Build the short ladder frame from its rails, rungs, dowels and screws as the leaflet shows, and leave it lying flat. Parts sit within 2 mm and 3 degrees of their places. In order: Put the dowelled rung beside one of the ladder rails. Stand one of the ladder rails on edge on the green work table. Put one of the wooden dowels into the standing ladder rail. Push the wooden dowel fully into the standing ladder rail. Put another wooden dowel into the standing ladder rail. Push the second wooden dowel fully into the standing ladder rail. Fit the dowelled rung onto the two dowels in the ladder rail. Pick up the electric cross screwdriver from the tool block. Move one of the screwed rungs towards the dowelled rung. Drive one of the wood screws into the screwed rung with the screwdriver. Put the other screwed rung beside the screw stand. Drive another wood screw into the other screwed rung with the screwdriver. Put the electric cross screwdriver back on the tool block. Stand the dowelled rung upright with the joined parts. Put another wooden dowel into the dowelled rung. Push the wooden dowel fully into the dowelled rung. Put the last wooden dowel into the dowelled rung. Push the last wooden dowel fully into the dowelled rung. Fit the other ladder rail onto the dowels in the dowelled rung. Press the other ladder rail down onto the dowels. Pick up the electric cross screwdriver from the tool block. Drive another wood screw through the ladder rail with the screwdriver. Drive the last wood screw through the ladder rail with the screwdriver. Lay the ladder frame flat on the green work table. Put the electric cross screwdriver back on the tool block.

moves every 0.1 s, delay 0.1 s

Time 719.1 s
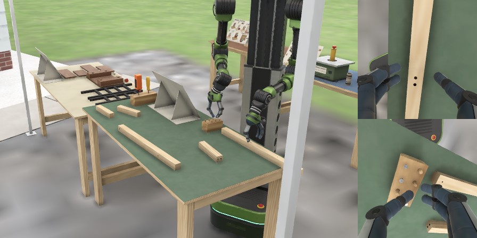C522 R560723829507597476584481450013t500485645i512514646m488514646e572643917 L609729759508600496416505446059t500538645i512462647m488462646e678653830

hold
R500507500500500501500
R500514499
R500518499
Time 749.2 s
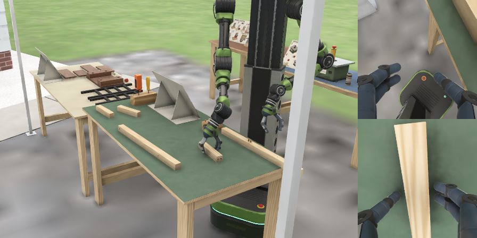C522 R547742744500600500589500545060t500461645i512538647m488537646e568642826 L643730790521591463402518488059t500538645i512462647m488462646e720637842

Rt500505500i500495500m500495500
Rt500505500i500495500m500495500
Rt500505500i500495500m500495500
Rt500505500i500495500m500495500
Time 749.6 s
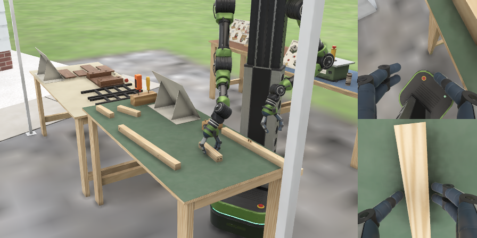C522 R547742744500600500589500545048t500467646i512532647m488532647e568642826 L643730790521591463402518488059t500538645i512462647m488462646e720637842

Rt500505500i500495500m500495500
Rt500505500i500495500m500495500
Rt500505500i500495500m500495500
Rt500505500i500495500m500495500
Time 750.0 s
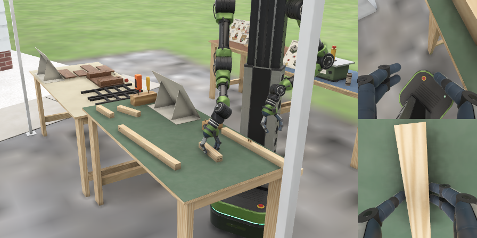C522 R547742744500600500589500545036t500473646i512526647m488526647e568642826 L643730790521591463402518488059t500538645i512462647m488462646e720637842

Rt500501500i500498500m500499500
Rt500514495i500490497m500490497
Rt500527488i500479493m500479493
Rt500536481i500471488m500471488
